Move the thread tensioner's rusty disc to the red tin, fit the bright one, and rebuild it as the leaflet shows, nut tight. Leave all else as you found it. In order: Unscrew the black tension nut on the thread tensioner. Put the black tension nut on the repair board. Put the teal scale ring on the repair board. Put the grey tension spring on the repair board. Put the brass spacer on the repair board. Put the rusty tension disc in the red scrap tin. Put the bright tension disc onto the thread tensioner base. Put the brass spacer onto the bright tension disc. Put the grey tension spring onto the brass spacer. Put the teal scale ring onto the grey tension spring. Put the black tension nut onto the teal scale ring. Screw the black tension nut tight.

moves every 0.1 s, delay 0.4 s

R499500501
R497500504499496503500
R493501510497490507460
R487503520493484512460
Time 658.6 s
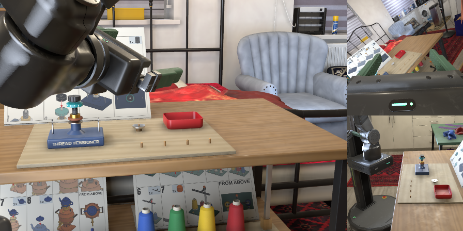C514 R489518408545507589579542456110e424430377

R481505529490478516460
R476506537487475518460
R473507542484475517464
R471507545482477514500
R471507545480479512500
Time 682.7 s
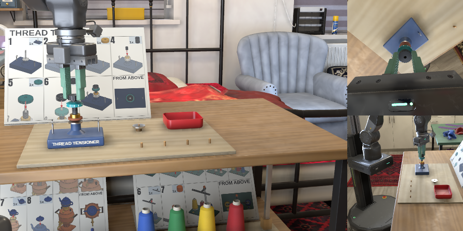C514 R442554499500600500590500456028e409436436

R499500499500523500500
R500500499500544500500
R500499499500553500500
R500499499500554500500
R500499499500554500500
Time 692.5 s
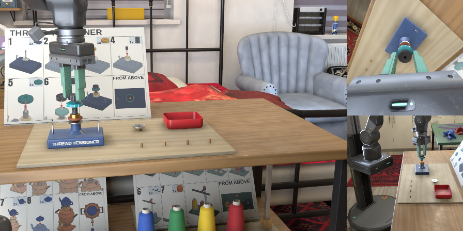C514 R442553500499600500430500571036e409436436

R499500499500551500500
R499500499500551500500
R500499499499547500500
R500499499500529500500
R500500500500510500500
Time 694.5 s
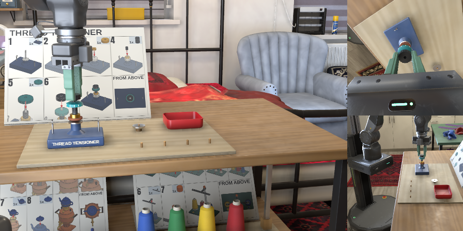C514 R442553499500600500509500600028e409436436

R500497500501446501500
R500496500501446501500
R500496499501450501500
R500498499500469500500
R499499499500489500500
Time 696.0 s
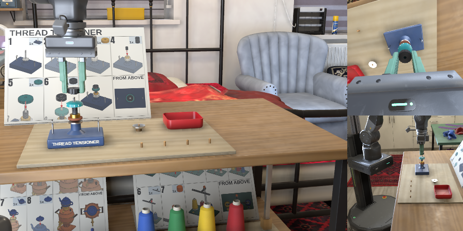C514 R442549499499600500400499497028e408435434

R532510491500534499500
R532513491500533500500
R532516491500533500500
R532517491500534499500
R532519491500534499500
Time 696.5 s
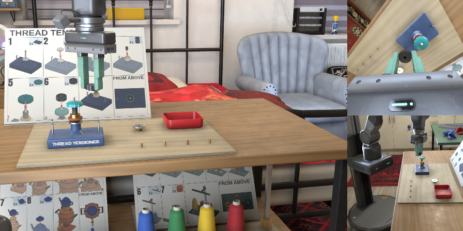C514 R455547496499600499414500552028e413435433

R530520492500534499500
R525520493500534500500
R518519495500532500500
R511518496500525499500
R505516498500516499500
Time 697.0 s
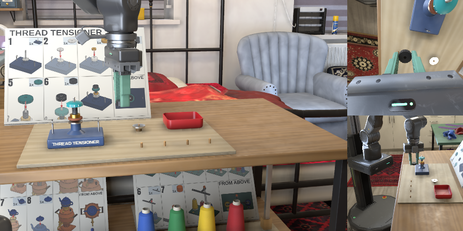C514 R473557492499600500464500593028e424440439

R501509498500508500500
R500502499
hold
hold
hold
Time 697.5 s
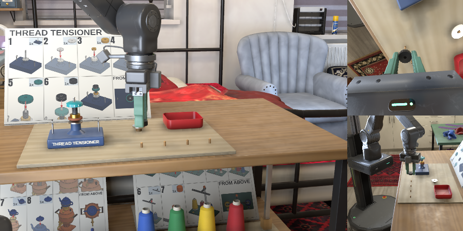C514 R482567489499600500514500599028e432446444

hold
R499499500
hold
R499499500
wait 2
R499507499
R499515499
R499518499
R499516499
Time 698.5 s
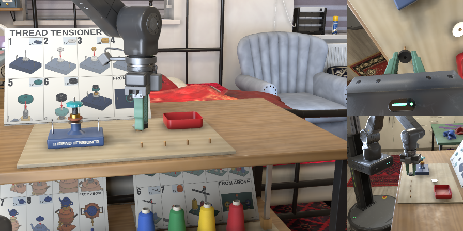C514 R482568489499600500516500599028e432446444

R499512499
R499508500
R499507499
R499507499
R500504499
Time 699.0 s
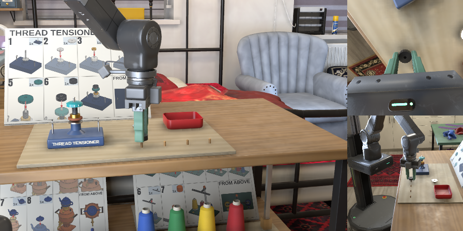C514 R482576489499600500516500599028e435449448

hold
hold
hold
R499500500500500499510
R499500500500500499509
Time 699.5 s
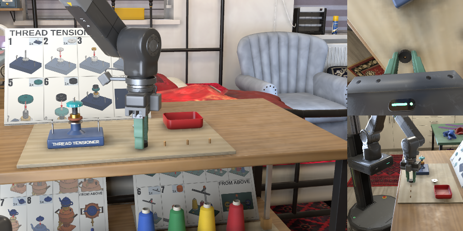C514 R482580489499600500516500599028e436451449

hold
hold
hold
hold
hold
hold
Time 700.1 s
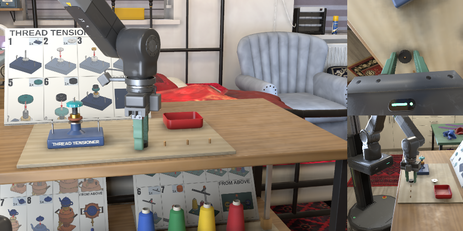C514 R482580489500600500516500599037e436451450

R499491499
R499484499501501501500
R495479500501507503500
R489476502501514505512
R480473504502523507500
R472472506504530509500
R465472508506532510500
R460473509507532509500
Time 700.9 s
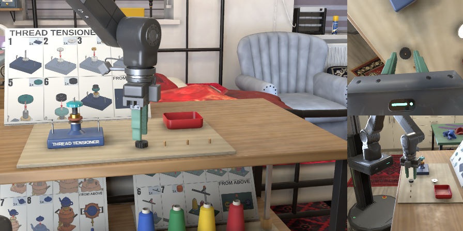C514 R480573490497600501524500597037e434448447

R459474510508532508500
R459476510508532508500
R461479510509532507500
R464482509510532505500
R471486508511533504500
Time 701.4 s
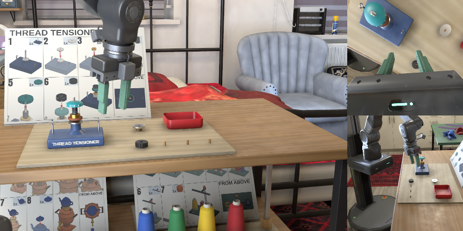C514 R463558494486598517573499568049e424439436

R479491507511531503500
R488498504509524501500
R494503502506516500500
R498503501503508500500
R499501500
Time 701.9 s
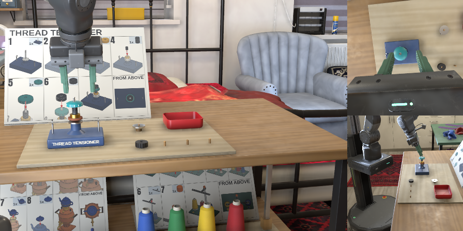C514 R444548500495591542599500513049e410431421

hold
hold
hold
hold
R501500499
hold
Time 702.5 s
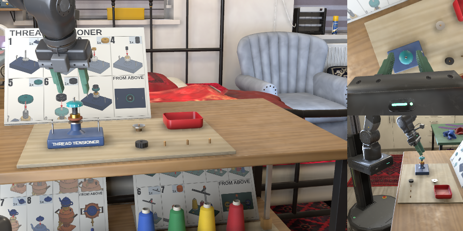C514 R442549501504587549600500492049e406429419

R501500499
hold
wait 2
R499506500
R499512500
R499514500
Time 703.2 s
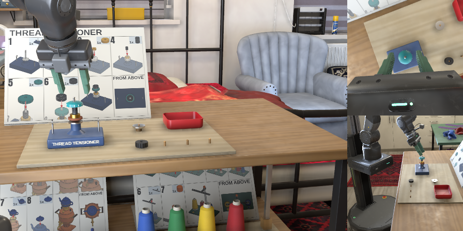C514 R442549501504587549600500492049e406429419

R500512499
R500508499
R500505499
hold
hold
R499499499500500500460
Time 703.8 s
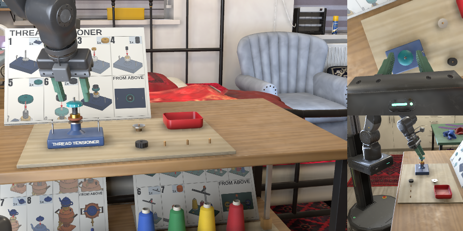C514 R442555501504587549600500492049e407431423

R499499499500500500460
R500499500500500500460
hold
R500500499500500500460
hold
hold
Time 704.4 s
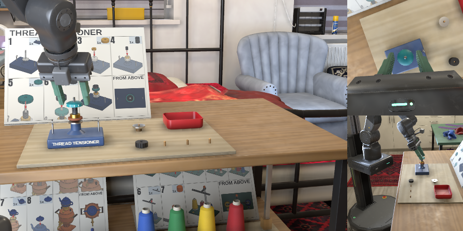C514 R442556501504587549600500492049e408431424

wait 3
R500486500
R501474500
R504475498500502500500
R510483498500503500500
R520491497500505500500
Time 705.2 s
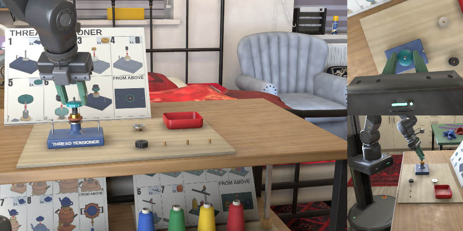C514 R442556501504587549600500492036e408431424

R529498496500507500500
R536505495500507500500
R541510494500507500500
R544515493500508500500
R544518494500508499500
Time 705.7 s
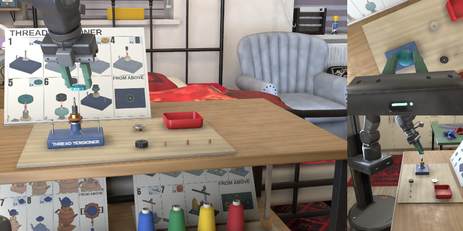C514 R447546500506587548599500488036e406429417

R544522494500507499500
R544523493500507499500
R543524493500507499500
R540525493500508500500
R534524494500508500500
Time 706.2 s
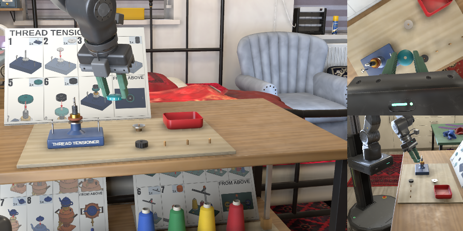C514 R469552497512587547597500474036e417433425

R526522496500507499500
R515520497500505499500
R507517498500504500500
R502509498
R500502499
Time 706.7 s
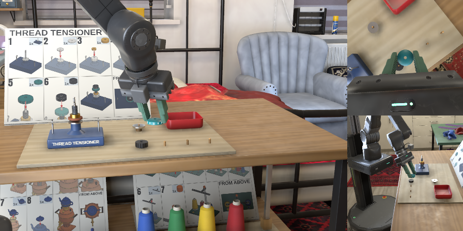C514 R492566494519587545592501461036e433441434

hold
hold
hold
hold
R497499500
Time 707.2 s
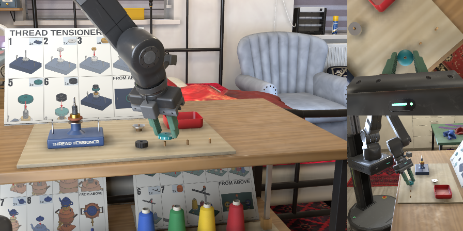C514 R497573493522587544589500455036e439446439

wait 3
R499502500
R499506500
R499507500
R499507499
R499507499
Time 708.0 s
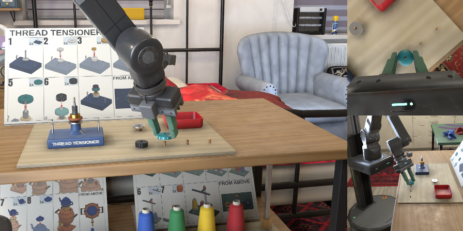C514 R496573493522587544589500455036e438446439

R499507499
hold
hold
hold
R499500500500500499510
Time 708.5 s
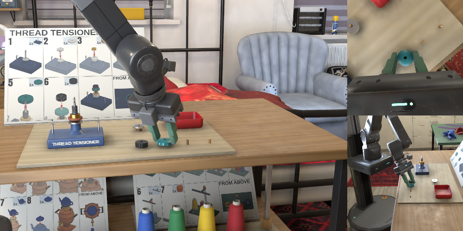C514 R496578493522587544589500455036e440448441

hold
hold
hold
hold
hold
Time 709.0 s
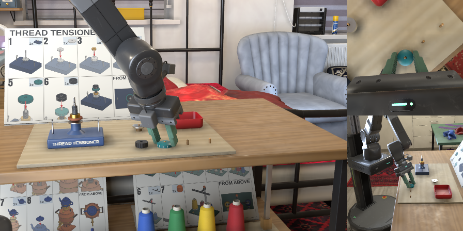C514 R496579493522587544589500455036e441448441

R500492499
R499484499
R494479500500498500500
R489476501500496500479
R480475502501495500500
R471475503501494500500
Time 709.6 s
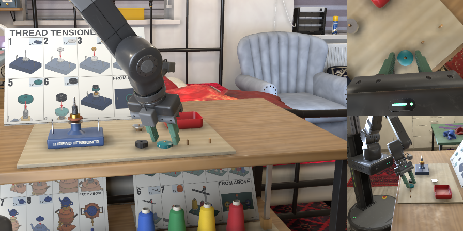C514 R496577493522587543589500455046e440448441

R463475504500493500500
R458475505500492500500
R456476505500492500500
R456477504500493500500
R456479505501493501500
